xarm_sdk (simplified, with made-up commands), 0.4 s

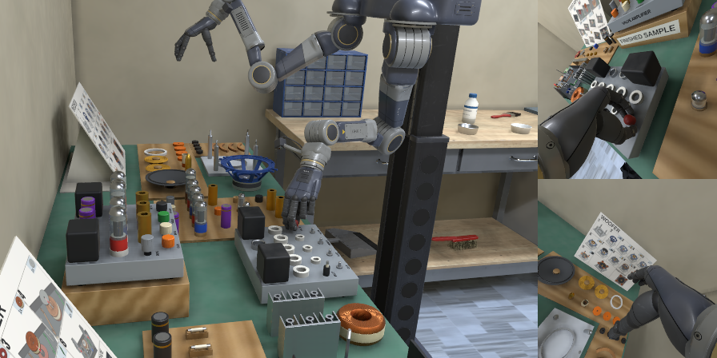R 541 -377 374, 0 0 -100, 100 0 0, 96, tips 15 -12 123, 21 106 124, 4 106 125, -13 107 122, -28 104 102. L 379 307 60, -1 -1 -100, -62 -79 1, 21, tips 15 -29 125, 24 -65 125, 6 -65 125, -10 -40 66, -22 -39 59. Base. Camera 774 1480 595, -25 -91 -33, -97 25 6
right.set_servo_cartesian([540.7, -377.1, 374.3, -179.9, 0.1, 90.0])
right.set_gripper_position(850)
right.move_thumb(15.0, -12.0, 123.1)
right.move_index(21.1, 105.6, 124.2)
right.move_middle(4.0, 106.3, 125.3)
right.move_ring(-12.5, 106.7, 121.6)
right.move_little(-28.1, 104.4, 102.2)
left.set_servo_cartesian([378.6, 307.1, 60.3, 179.5, 0.0, -38.2])
left.set_gripper_position(183)
left.move_thumb(15.3, -29.5, 124.6)
left.move_index(23.7, -65.0, 125.3)
left.move_middle(6.0, -65.3, 124.9)
left.move_ring(-10.0, -40.1, 65.8)
left.move_little(-21.7, -38.9, 59.2)
base.move(0.0, 0.0, 0.0)

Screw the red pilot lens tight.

right.set_servo_cartesian([540.6, -377.0, 374.7, -179.9, 0.2, 90.0])
right.move_thumb(14.9, -12.0, 123.1)
left.set_servo_cartesian([380.0, 308.3, 61.2, 180.0, 0.1, -20.3])
left.set_gripper_position(116)
left.move_thumb(15.1, -32.2, 123.9)
left.move_index(23.8, -57.6, 125.3)
left.move_middle(6.0, -65.6, 125.1)
left.move_ring(-10.0, -40.2, 65.9)
left.move_little(-21.4, -38.9, 59.2)
base.move(-0.1, 0.1, 0.0)
